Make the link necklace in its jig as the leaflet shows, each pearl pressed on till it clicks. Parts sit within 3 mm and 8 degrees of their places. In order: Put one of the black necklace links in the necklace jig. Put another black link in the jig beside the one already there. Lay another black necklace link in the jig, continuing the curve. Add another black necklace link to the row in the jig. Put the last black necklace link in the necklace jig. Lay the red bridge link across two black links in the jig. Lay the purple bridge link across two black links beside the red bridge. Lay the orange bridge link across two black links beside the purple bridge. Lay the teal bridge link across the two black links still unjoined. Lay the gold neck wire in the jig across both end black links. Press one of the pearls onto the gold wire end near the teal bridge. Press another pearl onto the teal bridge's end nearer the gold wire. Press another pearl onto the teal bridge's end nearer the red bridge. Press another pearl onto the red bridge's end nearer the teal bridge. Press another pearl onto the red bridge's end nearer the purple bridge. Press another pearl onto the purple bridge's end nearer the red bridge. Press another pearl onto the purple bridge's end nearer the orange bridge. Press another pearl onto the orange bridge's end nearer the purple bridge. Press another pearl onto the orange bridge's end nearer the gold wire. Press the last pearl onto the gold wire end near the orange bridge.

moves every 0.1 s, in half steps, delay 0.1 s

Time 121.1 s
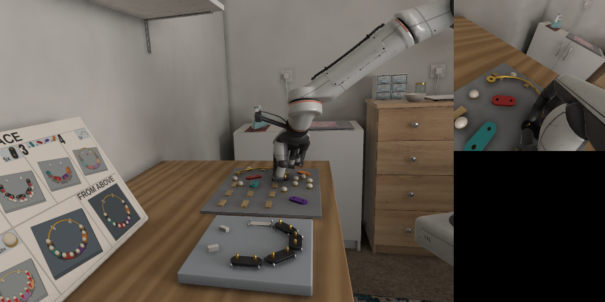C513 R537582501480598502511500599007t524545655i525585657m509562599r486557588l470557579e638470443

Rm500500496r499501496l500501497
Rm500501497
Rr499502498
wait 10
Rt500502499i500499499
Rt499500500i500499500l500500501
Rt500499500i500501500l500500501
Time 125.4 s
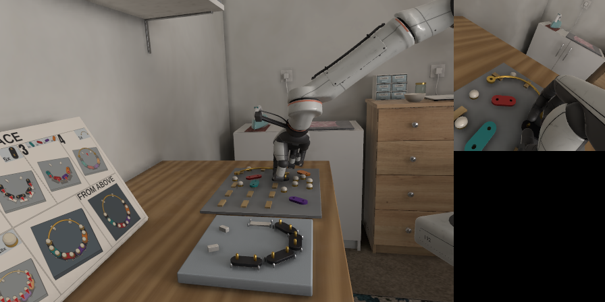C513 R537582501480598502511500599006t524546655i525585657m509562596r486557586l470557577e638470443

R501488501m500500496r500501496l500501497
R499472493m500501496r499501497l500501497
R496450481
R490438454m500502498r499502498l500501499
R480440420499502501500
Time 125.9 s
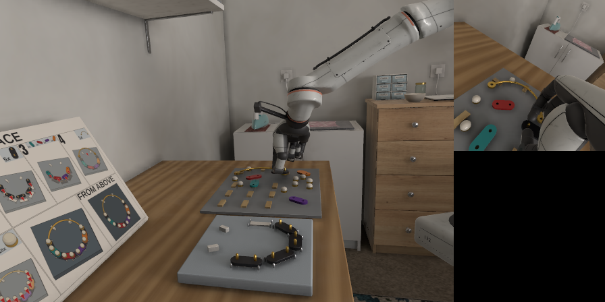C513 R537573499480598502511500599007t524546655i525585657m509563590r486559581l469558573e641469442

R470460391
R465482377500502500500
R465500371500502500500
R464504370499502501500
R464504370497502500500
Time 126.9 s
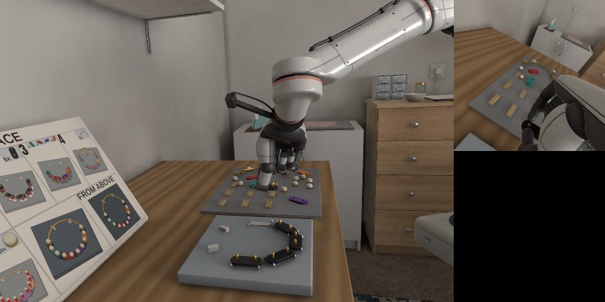C513 R518566434478597505517499599007t524546655i525585657m509564589r485560580l469559573e627474428

R474524404
R484536439
R491538470
R497528491
R501516499
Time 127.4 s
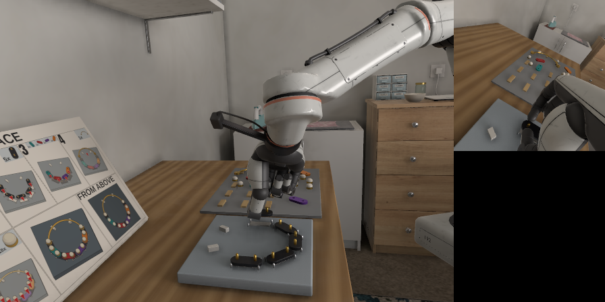C513 R512572416478597505518499598007t524546655i525585657m509564589r485560580l469559573e616480418

hold
hold
hold
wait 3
R501500504
hold
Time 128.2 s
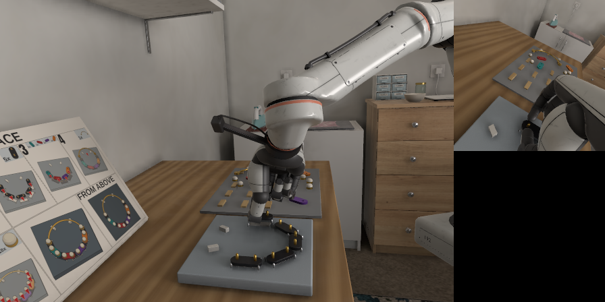C513 R512574415478597504517500598007t524546655i525585657m509564589r485560580l469559573e615481418

hold
hold
R501504501499502499500
R501508504497502497500
R501510504497500497500
R501510504496500498500
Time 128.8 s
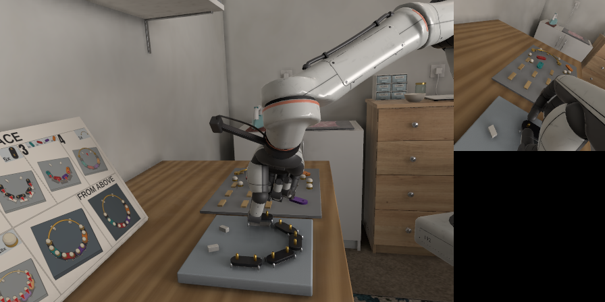C513 R512574416479598504518500598007t524546655i525585657m509564589r485560580l469559573e615481419

R501510501
R501510501
R501508501
R501508501
R501508501
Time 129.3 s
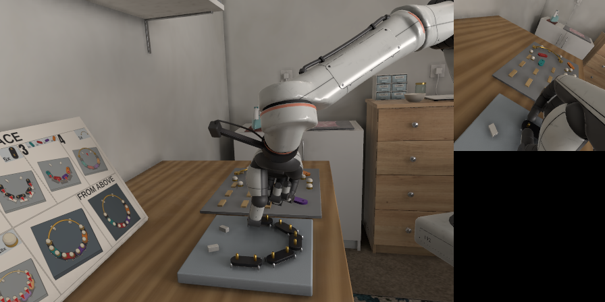C513 R512576416479598502518502598007t524546655i525585657m509564589r485560580l469559573e614481419

hold
hold
Rt501506498i501495498r500501499
R501500501t500502499i500498499
Rt500499500i500501500r500499500
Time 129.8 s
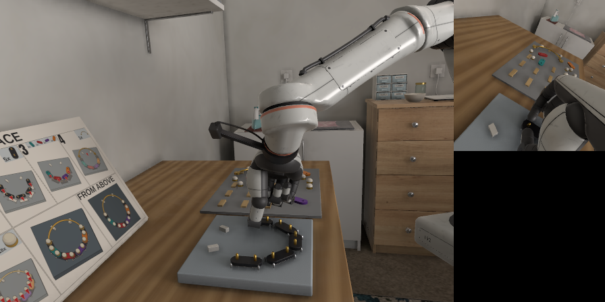C513 R512577416479598502518502598007t525546654i525585657m509564589r485560580l469559573e614481419

R501498501t500498500r500499500
R501490501t500497500i500502500
R501478501t500496500i499506500m500499505r500499502l500499502
R502460511500498500500t500498500i499505500m500499508r500499505l501496504
R505448526500496500500m500500508r500499505l501498507
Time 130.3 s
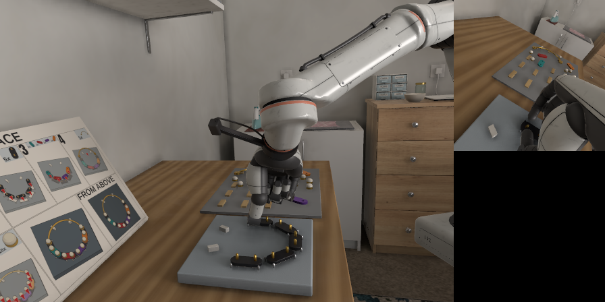C513 R512574416479598502518502598012t524543654i525588657m509564591r486559581l469559573e615481419

R508456561500490500500m500500508r500499509l501499504
R509478598500484500500m500499507l501500503
R511494624499482501500m500499505r500499506l500500502
R512498633499480501500r500500503l500500502
R513498638500478500500m500500502r500500502l500500502
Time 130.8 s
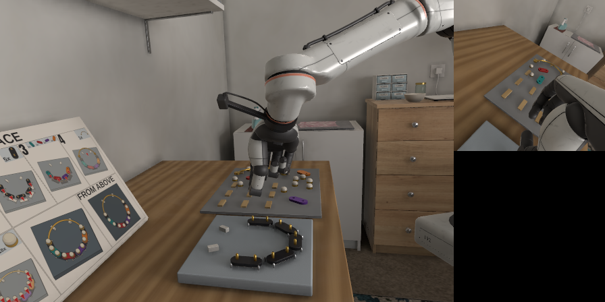C513 R514566435479598499507503600014t524542654i524592657m509562603r486557592l469556580e625474428

R515498639500478500500l501500502
R513500638501478501500l501500503
R513500641501478501500
R513500638501478501500
R515502636501480501500
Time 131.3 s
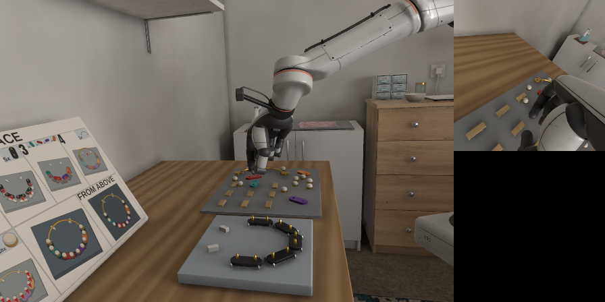C513 R517566472481598492485505599013t524542654i524592657m509562605r486557594l470556584e637470438

R514508635501480501500
R512520628501482501500
R509534598503486503500
R506542562503492503500
R503534530
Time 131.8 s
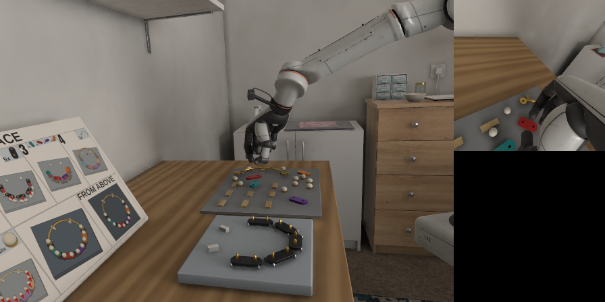C513 R521570504483598487467507594013t524542654i524592657m509562605r486557594l470556584e637470446

R501522510
R500510500503500500500
hold
R501502499
hold
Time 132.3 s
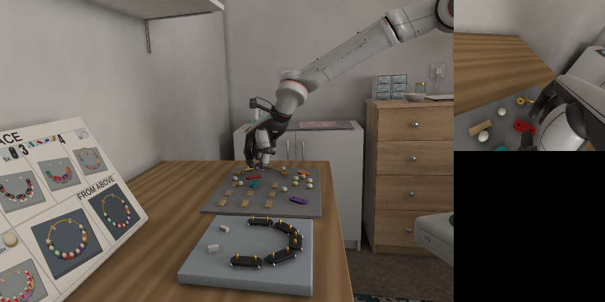C513 R521575508483598487465506594013t524542654i524592657m509562605r486557594l470556584e635471448

hold
hold
hold
R500500497
hold
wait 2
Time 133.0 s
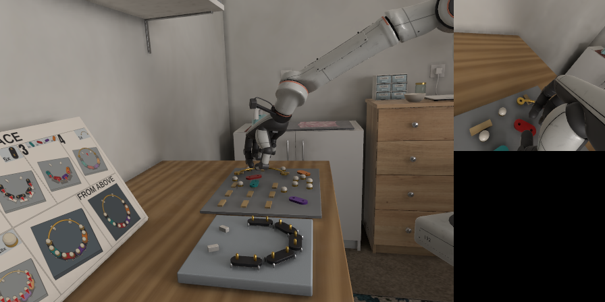C513 R521575508483598488465506594013t524542654i524592657m509562605r486557594l470556584e635471448

R500508503
R496516507
R495522510
R494522511
R496524507
R499522501
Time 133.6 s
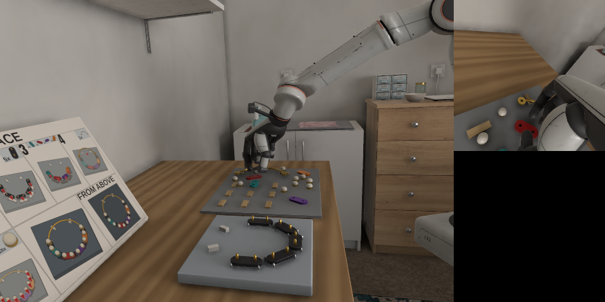C513 R520579510483598488465506594013t524542654i524592657m509562605r486557594l470556584e632472449

R501516499
R501512499
hold
hold
R503500500
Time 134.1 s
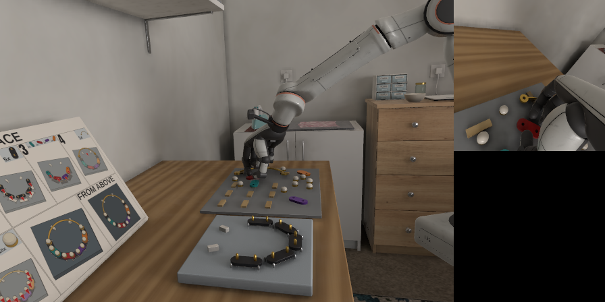C513 R519582510483598488465506594013t524542654i524592657m509562605r486557594l470556584e630473450

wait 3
Rt500505500i501494499
hold
Ri501495500
Rt500502500i500495500
Ri499500500
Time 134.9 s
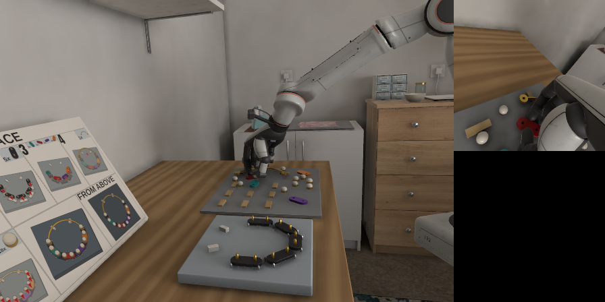C513 R519582510483598488465506594006t525546654i525586656m509562605r486557594l470556584e630473450

R501502499t500499499i500498499
Rt500502498i501496498m500500496r500501496l500500497
Rt500504498i501494497r500500496l501500496
Rt501505498m500500495r500500496l501501496
Rt501507498i501493498m500500495r500500496l501501496
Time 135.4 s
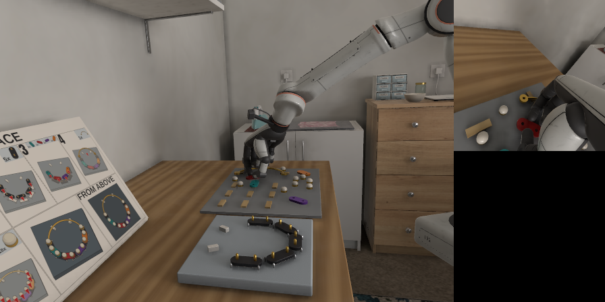C513 R519582510483598488465506594007t524546654i525585656m509562602r486557591l470556582e630473450

Rm500500496r500500496
Ri501493497m500500496r500501496l500501497
Rm500500496r500501496l500501497
R501498499m500500496r500501496l500501497
R501488499m500500496r499501496l500501497
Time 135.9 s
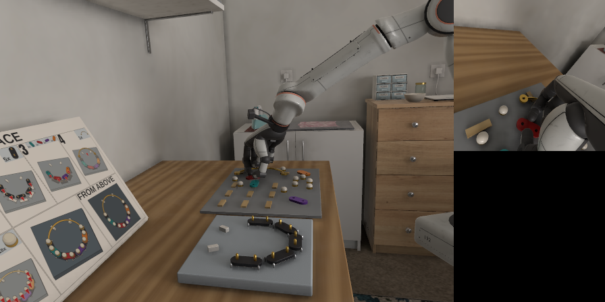C513 R519582510483598488465506594006t525545655i525585657m509562595r486558584l470558576e630473450

R502470493
R502448485500498500500m500501497r499502498l500501498
R503436456500494500500
R504438419500490500500
R507456390500486500500
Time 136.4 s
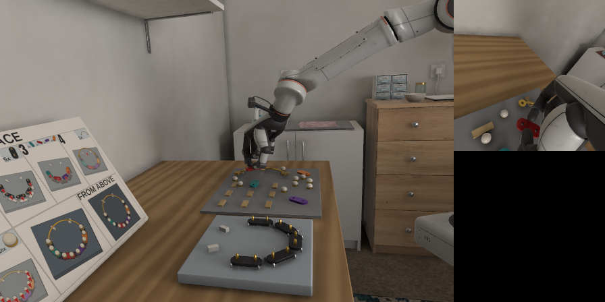C513 R520572506483598487464506593007t525545655i525584657m509563589r485560580l469559573e635471447

R509480374500484500500
R508496367499482501500
R508502362497480500500
R509504363497482500500
R509504363497482500500
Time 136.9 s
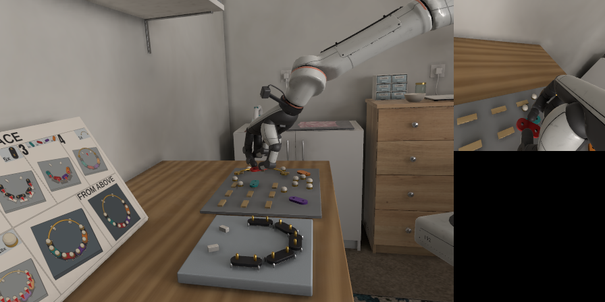C513 R521566473484598486451504587007t525545655i525584657m509563589r485560580l469559572e648468439

R509502363497482500500
R508504364497482500500
R506502363497482500500
R508504362496480498500
R509504363496480498500
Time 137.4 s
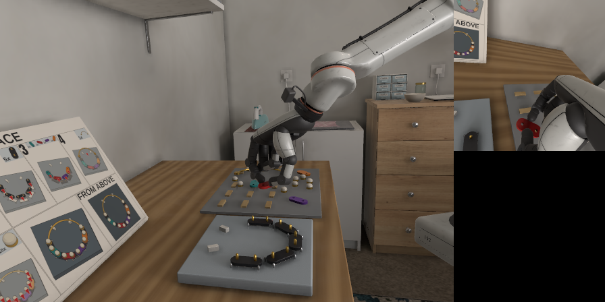C513 R523565437485598485438503579007t525545655i525584657m509563589r485560580l469559572e653468436

R509504363496482501500
R509504366496482501500
R508504364497480500500
R507514379496482498500
R505526400496486498500
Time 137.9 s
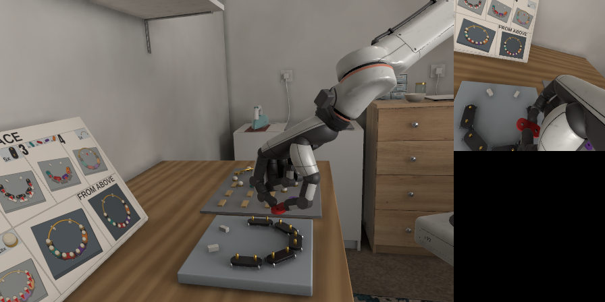C513 R524566400487598483426502567007t525545655i525584657m509563589r485560580l469559572e649468433

R505530432497490500500
R503524465
R500516489
hold
hold
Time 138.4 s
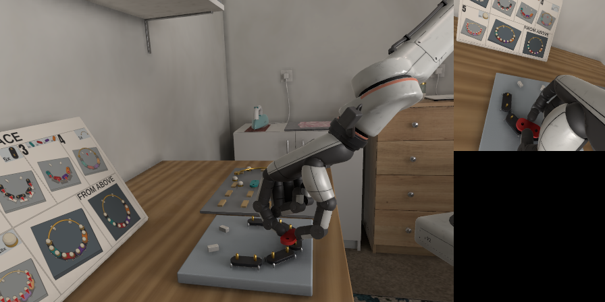C513 R525571384488597481422503562007t525545655i525584657m509563589r485560580l469559572e643469428

hold
hold
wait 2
R503502503
hold
hold
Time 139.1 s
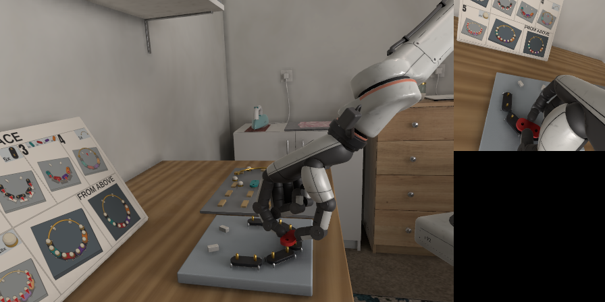C513 R525571384489597480421503562007t525545655i525584657m509563589r485560580l469559572e643469428

hold
R500506503497500500500
R500510506496500498500
R501510507
R501508504499500499500
R501508501
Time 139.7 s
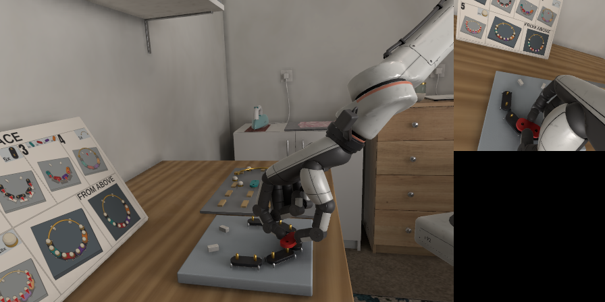C513 R525573385489597479422505562007t525545655i525584657m509563589r485560580l469559572e643469429

R501510501
R501512501
R501512501
R501510501
R501508501
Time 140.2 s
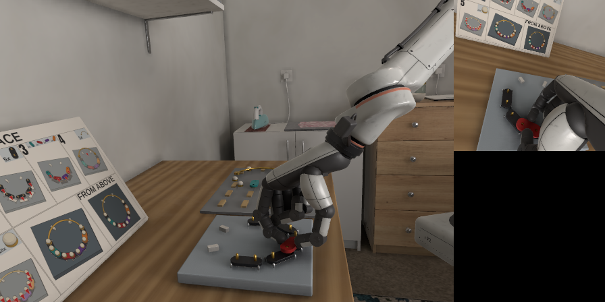C513 R525575385490597478421506562007t525545655i525584657m509563589r485560580l469559572e642469428

R501506501
hold
hold
Rm500501500r500501499
Rt500504499i501497499
R501500501t500499500i500501500m500499500r500499500
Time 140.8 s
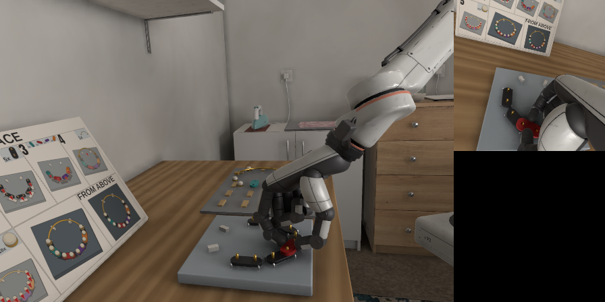C513 R525576385490597478422506562007t525545655i525584657m509564589r486561580l469559572e642469428

Rm500499500r500499500
R501498501t500498500i499502500
R501492501t500495500i499506500m500499505r500499502l501498503
R500482503t500497500m500499508r500498509l500498505
R501464510500496500500t500499500m500499511l501497505
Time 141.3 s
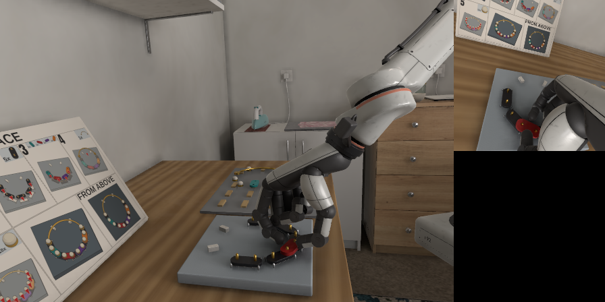C513 R525575385490597478421505562012t525542655i525589657m509562592r486559582l469558574e642469428

R503450524500488500500m500500509r500499504l501498506
R508460547501476501500m499501507r500500503l501500505
R510480567501464501500m500500503r500500503l500501504
R513492573501462501500m500500502r500500503l500500503
R510496564501468501500r500500503
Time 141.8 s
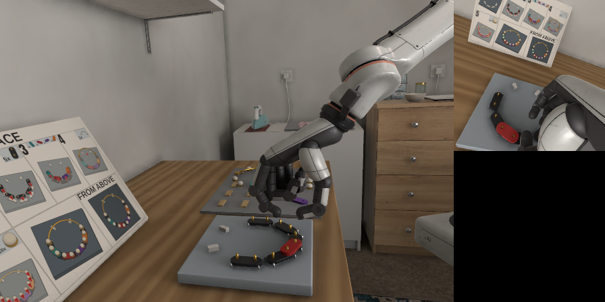C513 R527566396494597477410505544013t524542655i524591657m509561604r486557591l469556582e651468434

R509500557501472501500r500500503
R509502554501472501500l501500501
R511502553501474501500
R512502554501474501500
R512502551501474501500
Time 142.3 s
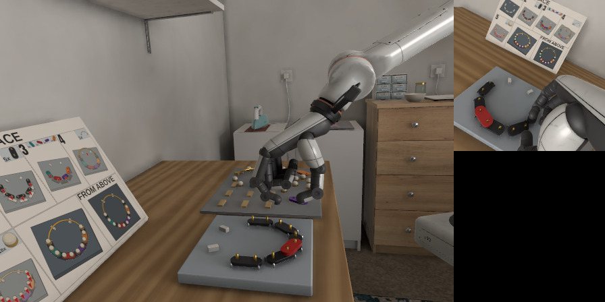C513 R530566410499597477402504518013t525542655i524591657m509561605r486557594l470556584e659467437

R512502551501474501500
R512504551503474500500
R512502551503474500500
R515502554500472500500
R519504562500468500500
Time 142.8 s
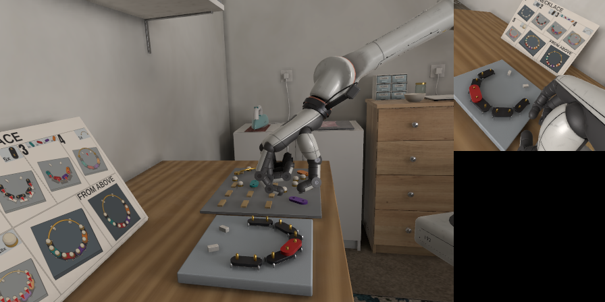C513 R534566424504598478400502493013t525542655i524591657m509561605r486557594l470556584e660468437

R522504567501464501500
R522502570501464501500
R526510577501460499500
R532520587501454499500
R532530585500454500500
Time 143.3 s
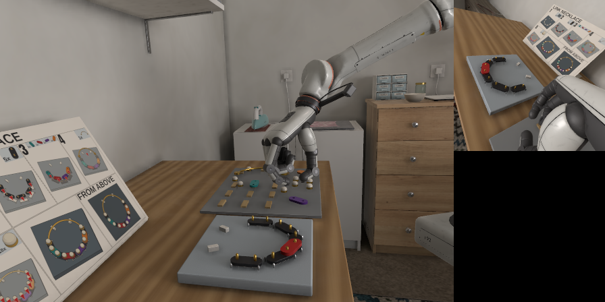C513 R540566443509598481409500459013t525542655i524591657m509561605r486557594l470556584e654468439

R526540563500464497500
R518542540502478496500
R511532517
R504518504501496499500
hold
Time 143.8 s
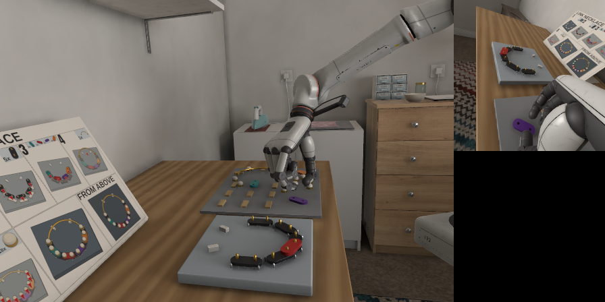C513 R545574455512598483420499440013t525542655i524591657m509561605r486557594l470556584e643469445

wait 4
R501502499
hold
R501502499
hold
hold
R497508494
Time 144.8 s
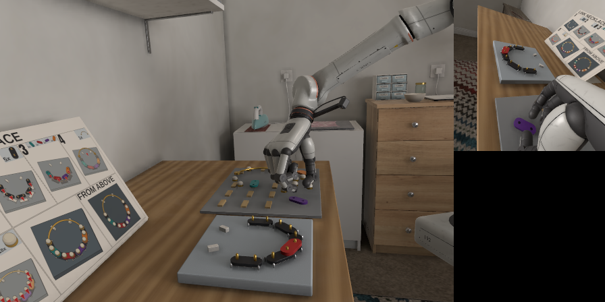C513 R546575455513598483421500439013t525542655i524591657m509561605r486557594l470556584e642469446

R495514488
R492518486
R492520486
R495522491
R499520499
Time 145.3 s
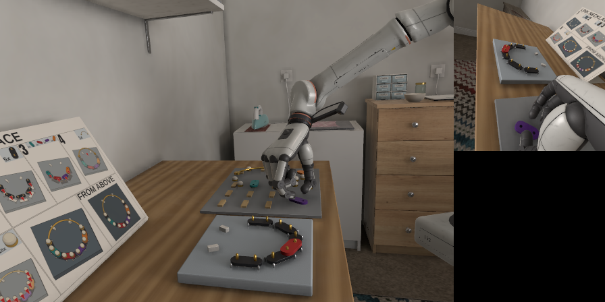C513 R544579452513598483421500439013t525542655i524591657m509561605r486557594l470556584e640470446

R500516500
R501512499
R501508499
hold
hold
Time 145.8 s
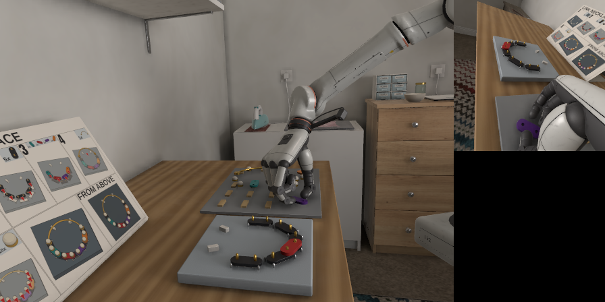C513 R543582452513598483421500439013t525542655i524591657m509561605r486557594l470556584e639470447

hold
Rt500505500i501495500
hold
Ri501495500
Rt500502500i500495500
Rt500502500i500495500
Rt500499499i500498499r500500499
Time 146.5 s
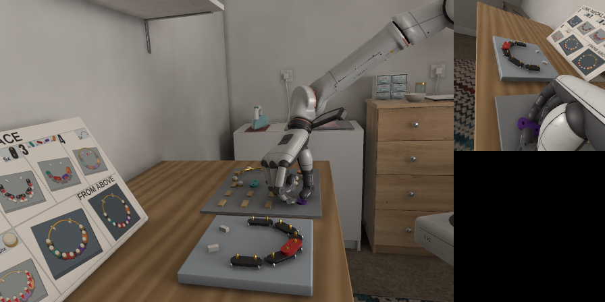C513 R543582452513598483421500439006t525546655i525586657m509561605r486557594l470556584e639470447

Rt501502497i501496497m500500497r500500497l500500498
Rt501506496i501495496m500500495r500500496l501500496
Rr500500496l501501496
Rt500508498i501494498m500500495r500500496l501501496
Rm500500496r500500496l501501497
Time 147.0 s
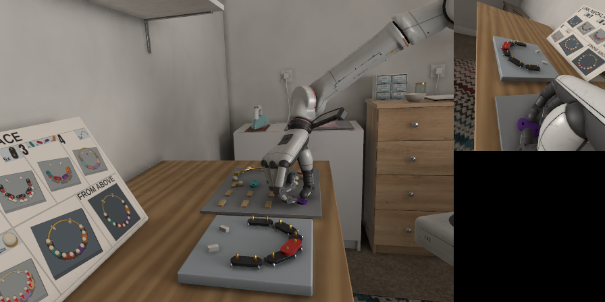C513 R543582452513598483421500439006t525545654i525585656m509561600r486557590l470556581e639470447

Rm500500496r500501496l500501497
Ri501493497m500500496r500501496l500501497
R503496500m500500496r500501496l500501497
R503488500m500500496r499501496l500501497
R499470493500502500500
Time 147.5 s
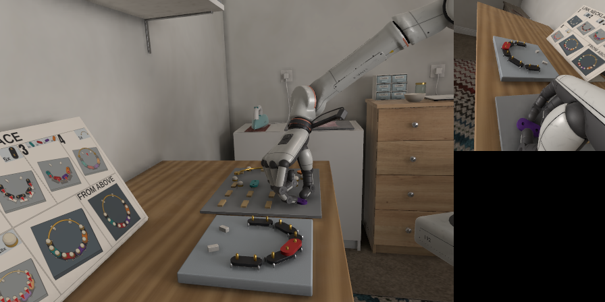C513 R544581452513598483421500439006t524546655i525585657m509562593r486558583l470558575e639470447

R494446481500506500500m500502498r499502498l500501498
R485436454500512500500
R475442417500522500500
R467460388499532499500m500501499r500502499
R469480376497536500500
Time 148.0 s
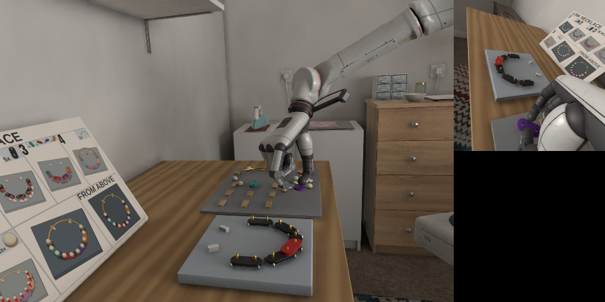C513 R540568441512598482415500447007t524546655i525585657m509563590r485560580l469560573e647468441

R472494376497536503500
R476500386498532504500
R480506399498530504500
R484516406497528503500
R486526417497524503500
